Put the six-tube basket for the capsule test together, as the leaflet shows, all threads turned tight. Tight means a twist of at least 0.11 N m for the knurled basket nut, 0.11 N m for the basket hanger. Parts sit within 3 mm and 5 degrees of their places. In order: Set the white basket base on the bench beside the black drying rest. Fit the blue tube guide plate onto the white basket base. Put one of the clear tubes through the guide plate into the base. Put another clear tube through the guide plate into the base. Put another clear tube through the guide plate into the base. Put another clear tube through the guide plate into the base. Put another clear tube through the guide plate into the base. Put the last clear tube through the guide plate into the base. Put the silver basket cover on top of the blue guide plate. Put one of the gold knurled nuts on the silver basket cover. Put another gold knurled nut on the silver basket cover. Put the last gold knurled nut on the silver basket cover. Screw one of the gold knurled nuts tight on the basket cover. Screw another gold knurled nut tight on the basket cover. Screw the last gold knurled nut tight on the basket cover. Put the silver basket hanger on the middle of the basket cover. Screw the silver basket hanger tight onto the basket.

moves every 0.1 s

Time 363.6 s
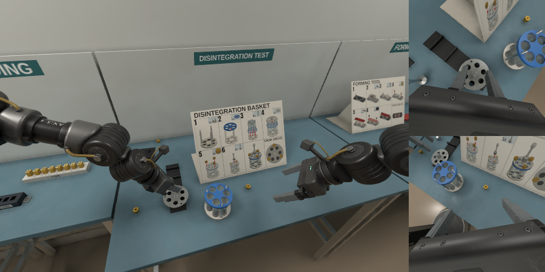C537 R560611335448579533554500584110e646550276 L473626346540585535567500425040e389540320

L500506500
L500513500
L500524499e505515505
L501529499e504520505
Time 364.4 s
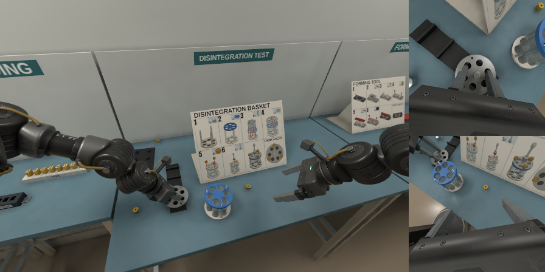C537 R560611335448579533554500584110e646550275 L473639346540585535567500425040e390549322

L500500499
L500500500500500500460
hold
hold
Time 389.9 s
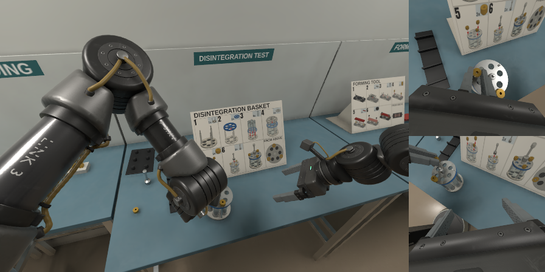C537 R560611335448579533554500584110e645550276 L503620339522572565595500469018e462522323

L497503500
L496503500
L495503501
L495503502
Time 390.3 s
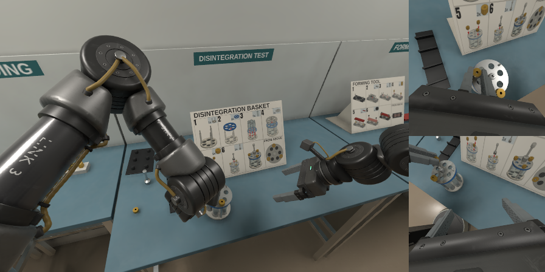C537 R560611335448579533554500584110e645550276 L502620339522572565595499469018e461523324

hold
L498503502
L499503503
L500503503
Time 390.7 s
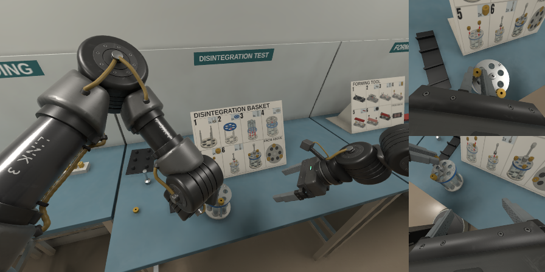C537 R560611335448579533554500584110e645550276 L502620340522573565595499469018e460523324

L501503503
L500503503
L500503504
L501503502
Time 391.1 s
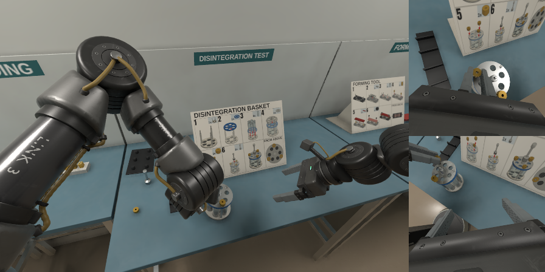C537 R560611335448579533554500584110e646550276 L502620340522573565595500469018e459523325

L501503500
hold
L501502499
hold
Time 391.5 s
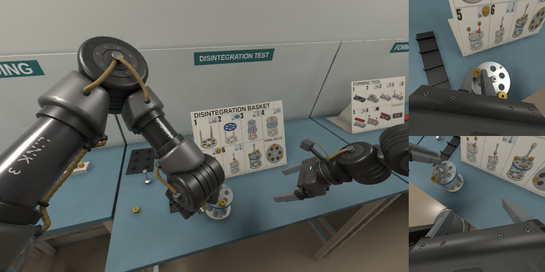C537 R560611335448579533554500584110e646550276 L502620340521573565595500469018e460523324

L500503499
L502503499
L503502499
L504502498
L504503498
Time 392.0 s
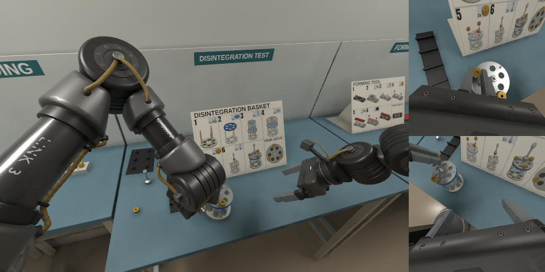C537 R560611335448579533554500584110e646550276 L502620340521573565595500469018e461523324

L504503498
hold
L503502498
L502502497
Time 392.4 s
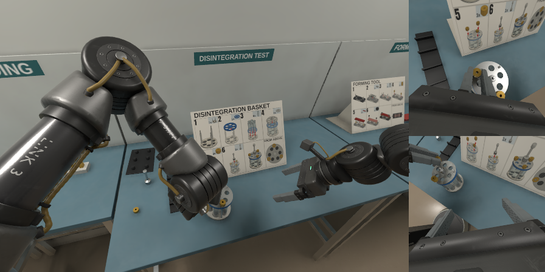C537 R560611335448579533554500584110e646550276 L503620340521573565595500469018e462523324

L502503497
L501503497
L500503496
hold
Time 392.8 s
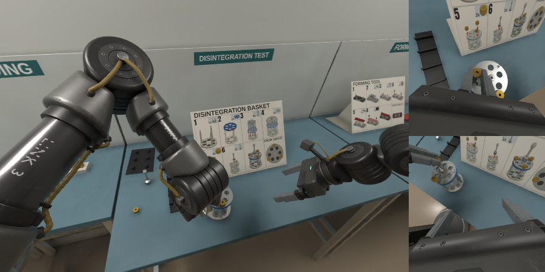C537 R560611335448579533554500584110e646550276 L503620339521572566595500469018e463523323

L499502496
L498503496
L498503497
L497503498
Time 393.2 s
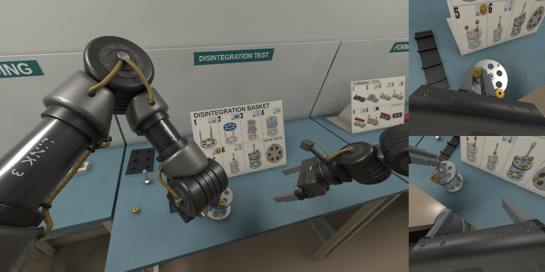C537 R560611335448579533554500584110e645550276 L503620339522572566595500469018e463523323

hold
L496503499
L496503499
L496503500
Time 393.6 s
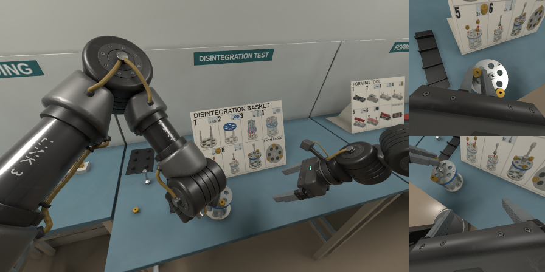C537 R560611335448579533554500584110e645550276 L502620339522572565595500468018e462523324

L496503500
L496503501
hold
L497503502
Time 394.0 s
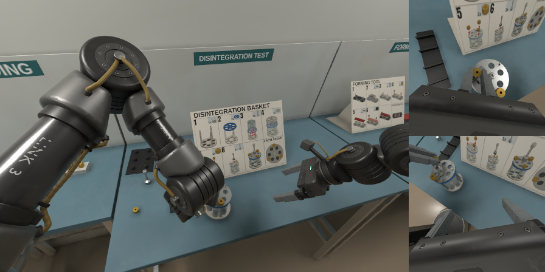C537 R560611335448579533554500584110e645550276 L502620339522572565595499469018e461523324

hold
hold
L499503502
hold
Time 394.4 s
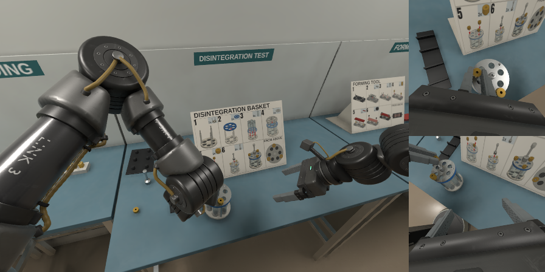C537 R560611335448579533554500584110e646550276 L501620339522573565595499468018e460523324

L499503503
L499503503
L499503504
hold
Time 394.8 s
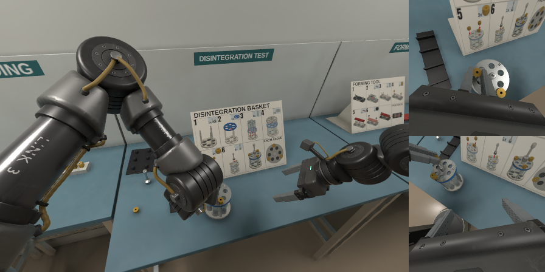C537 R560611335448579533554500584110e646550276 L501620340522573565595499469018e459523325

L500503503
L501503504
hold
L501503504
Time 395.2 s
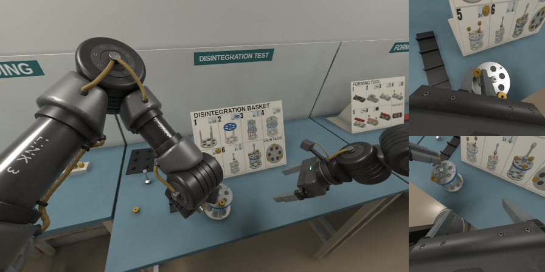C537 R560611335448579533554500584110e646550276 L502620341522573565595500469018e458523325

L500502500
hold
L500502499
hold
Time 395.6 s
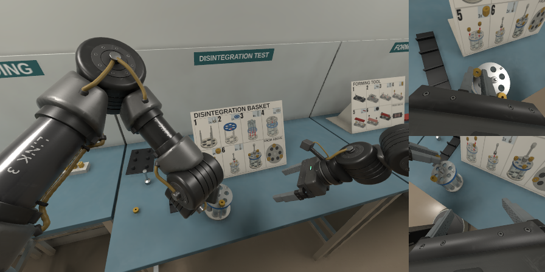C537 R560611335448579533554500584110e646550276 L502620341522573565595500469018e459523325

L500503499
hold
L500502500
hold
hold
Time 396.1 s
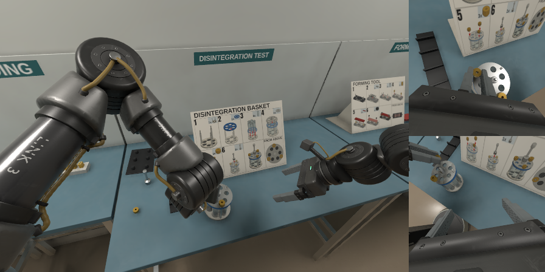C537 R560611335448579533554500584110e646550276 L502620341522573565595500469018e459523325

L500503499
L502503499
L503502499
hold
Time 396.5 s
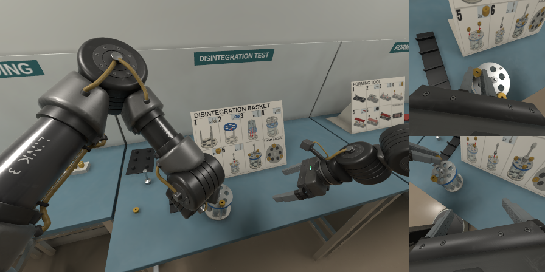C537 R560611335448579533554500584110e646550276 L502620341521573565595500469018e460523325

L504502498
L504503498
L504502499
L504502499
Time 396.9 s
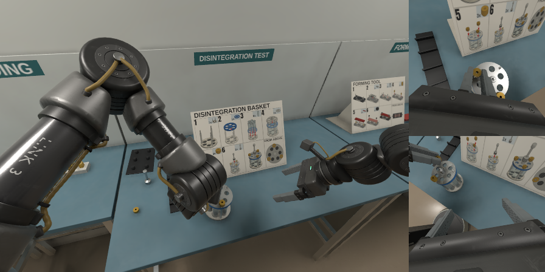C537 R560611335448579533554500584110e646550276 L503620341521573565595500469018e460523324

L503502498
L502503498
hold
L502502498499500500500
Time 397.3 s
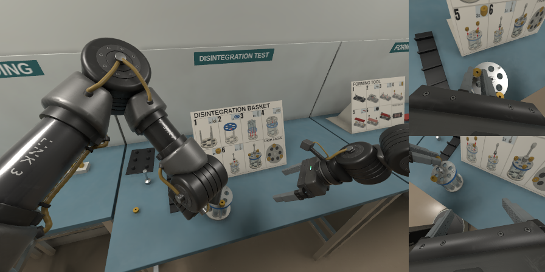C537 R560611335448579533554500584110e646550276 L503620340521573565595500469018e461523324

L502502497
L502503496
L500502498
L499500500
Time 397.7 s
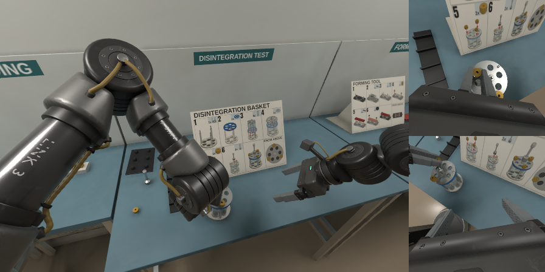C537 R560611335448579533554500584110e645550275 L504621339521573565595500469018e462524324

L499501500
hold
L499502500
L500502500
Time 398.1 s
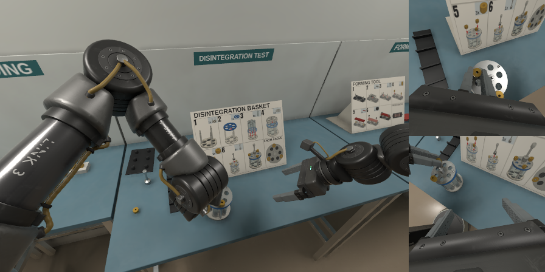C537 R560611335448579533554500584110e646550276 L504621340521573565595500469018e461524324

L500503500
L500504500500500500500
hold
L500504500500500500500
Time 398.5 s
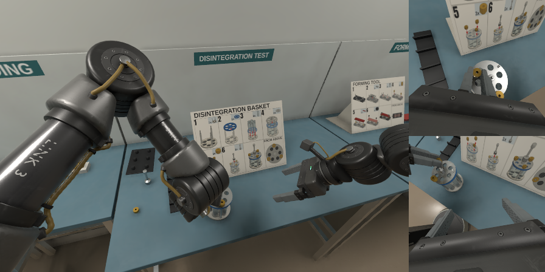C537 R560611335448579533554500584110e646550276 L504621340521572566595500469018e462524324

hold
L500503501500500500500
hold
L500502500
hold
L500503500
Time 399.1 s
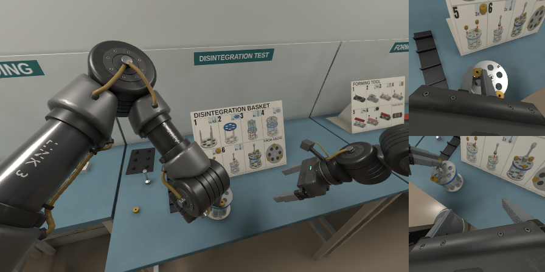C537 R560611335448579533554500584110e646550276 L504621340521572566595500469018e463524324

hold
L499503500
hold
L499502501
L499503502
hold
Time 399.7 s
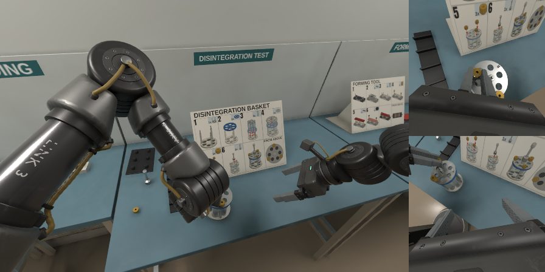C537 R560611335448579533554500584110e645550276 L504621340521572566595500469018e463524324

L500503501
L501503502
hold
L501502501
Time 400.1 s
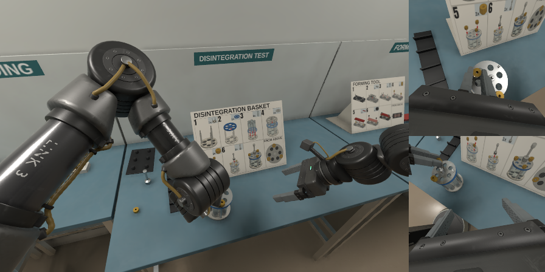C537 R560611335448579533554500584110e646550276 L504621340521572566595501469018e463525324

L502503500
hold
L501503499
L501502498
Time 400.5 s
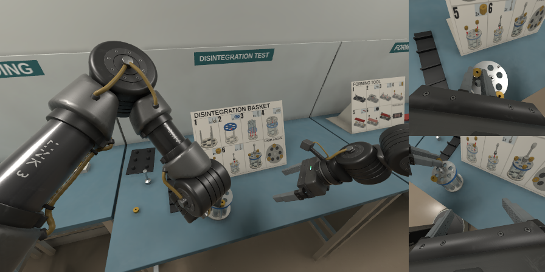C537 R560611335448579533554500584110e646550276 L504621340521572566595501469018e464524324

L501502497
L500503497
L499503497
hold
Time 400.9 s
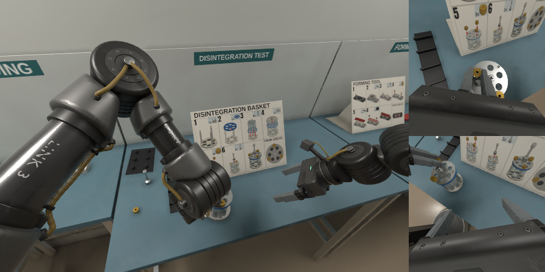C537 R560611335448579533554500584110e646550276 L504621339521571567595501469018e464524323

L498502497
hold
L497503498
L498503500
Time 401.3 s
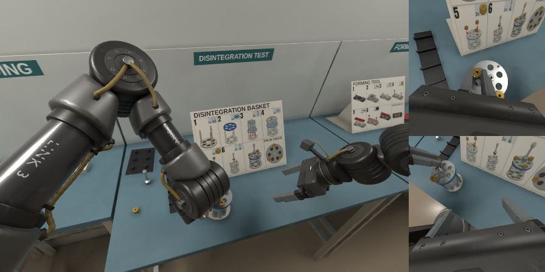C537 R560611335448579533554500584110e645550276 L503621339522571567595500469018e464524323

hold
L498503500
L497503501
L498503502
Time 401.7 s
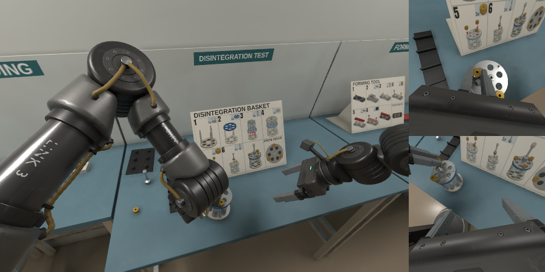C537 R560611335448579533554500584110e645550276 L503621340522572566595500469018e462525324

L500503503
hold
hold
L501503502
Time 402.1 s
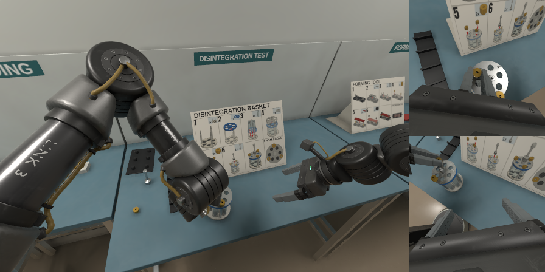C537 R560611335448579533554500584110e646550276 L504621340522572566595500469018e462525324

L502503503
L503503502
hold
L503503499
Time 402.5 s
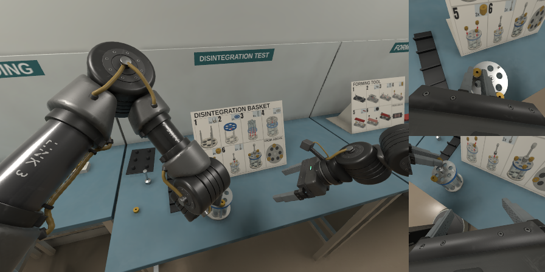C537 R560611335448579533554500584110e646550276 L504621341521572566595501469018e463525324

L503502498
L504503497
L504503496
L504502495
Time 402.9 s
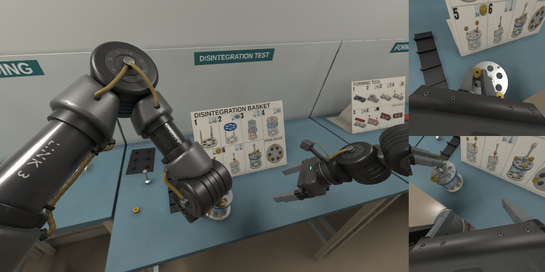C537 R560611335448579533554500584110e646550276 L504621340520572567595501469018e465525323

L503502494
L503502494
L502503496
L501503497
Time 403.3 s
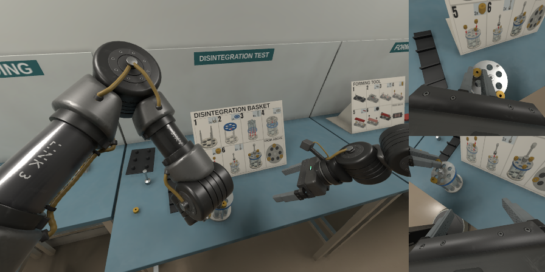C537 R560611335448579533554500584110e646550276 L505621339521572567595501469018e466524323

L500502498
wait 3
L500500500500500500500
hold
hold
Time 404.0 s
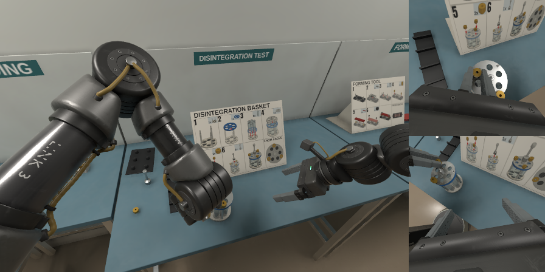C537 R560611335448579533554500584110e646550276 L504621339521572566595501469018e465524323

hold
L500500500500500500512
hold
hold
hold
